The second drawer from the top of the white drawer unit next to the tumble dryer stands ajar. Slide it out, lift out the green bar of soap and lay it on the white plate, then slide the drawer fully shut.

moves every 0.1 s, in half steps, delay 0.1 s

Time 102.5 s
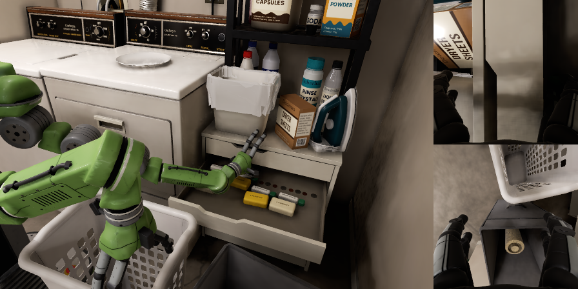C530 R465619331500600501553500585126t518426647i518574647m482574647r482426647e393583341 L549649491569489571502599514126t518593634i518407634m482407634r482585642e432632445

L501510493492502501500r500518477e503490497
L503510490490502502500r500518477e494514495
L503508487490502502500r500518477e494520495
L503508487489502501500r500519477
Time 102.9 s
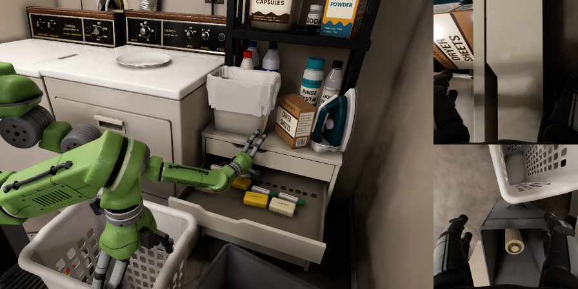C530 R465619331500600500552500585126t518426647i518574647m482574647r482426647e393583341 L550649490570491571502599511126t518593634i518407634m482407634r482585642e432630445

L503510487489502501500r500518477
L502512488490502502500r500518477e498498496
L501512490r500518477e497502497
L499514492493502502500r500518477e500500497
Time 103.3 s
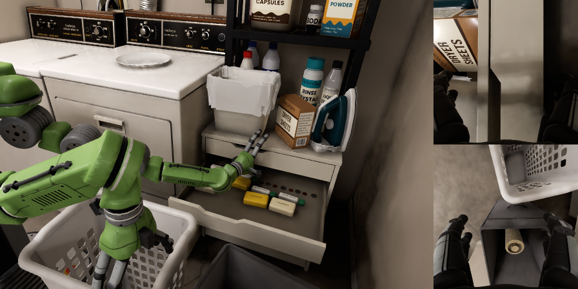C530 R465619331500600500553500585126t518426647i518574647m482574647r482426647e393583341 L551648489571494570501600507126t518593634i518407634m482407634r482587641e433630444

Lr500518477e500496497
Lr500518477
Lr500518477
Lr500518477
Lr500518477
Lr500518477
Lr500518477
Lr500518477
Lr500518477
Lr500518477
Lr500518477
Lr500518477
Lr500518477
Lr500518477
Lr500518477
L498514493494502500500r500518477
L499514489r500518477
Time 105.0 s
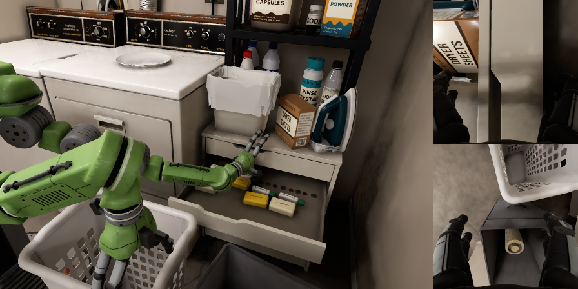C530 R465619331500600500552500585126t518426647i518574647m482574647r482426647e393583341 L552648488571495570501600507126t518593634i518407634m482407634r482587641e433629444

L500514487493502502500r500518477e507482495
L500516487493504502500r500518477
L500516487r500518477e498506496
L499516489r500517478e493514496
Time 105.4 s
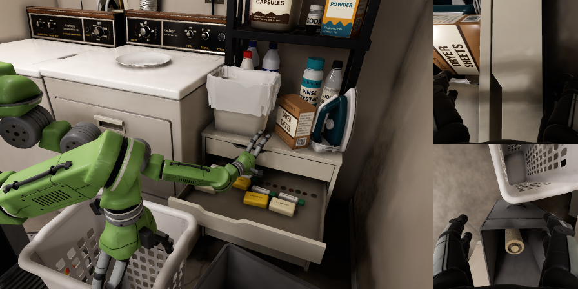C530 R465619331500600501553500585126t518426647i518574647m482574647r482426647e393583341 L553648486572496569501600505126t518593634i518407634m482407634r482587641e434627443

L498516490496502502500t500496503i500502501m500503502r500506491e493512496
L495514493t500494505i500504503m500505504r500501496e494516498
L494508498i500507504m500507505r500499498
L493498499t500495504i500506504m500506504r500501500
